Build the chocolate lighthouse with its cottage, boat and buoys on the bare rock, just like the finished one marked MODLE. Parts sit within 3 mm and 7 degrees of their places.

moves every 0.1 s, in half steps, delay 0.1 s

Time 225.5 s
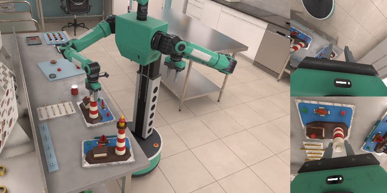C534 R436726568500600500567500425039e382680643 L555669552500600500579500439040e637649578

R501508502
hold
hold
R499498504500500500513
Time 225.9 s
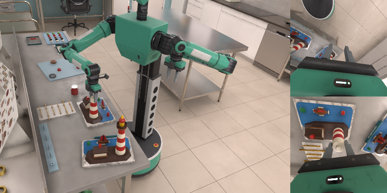C534 R436729568500600500567500425039e383681643 L555669552500600500579500439040e637649578

hold
hold
hold
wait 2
R499476503
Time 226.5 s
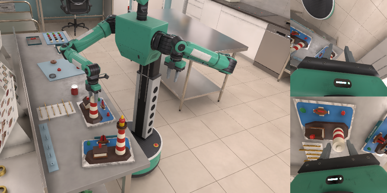C534 R436729568500600500567500425052e383681643 L555669552500600500579500439040e637649578

R497452505
R489440510e490478501
R475444521e483482512
R453464537
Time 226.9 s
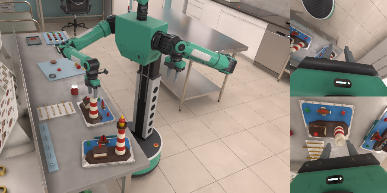C534 R434719569500600500567500425052e381677643 L555669552499600500579500439040e637649578

R431486553
R421504567
R419512574
R420514577
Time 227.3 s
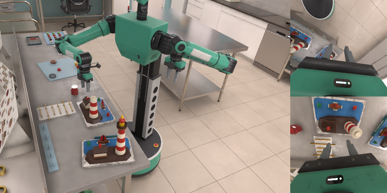C534 R420717581500600500567500425052e371675655 L555669552500600500579500439040e637648578

R423516579
R424518581
R424516581
R426518582
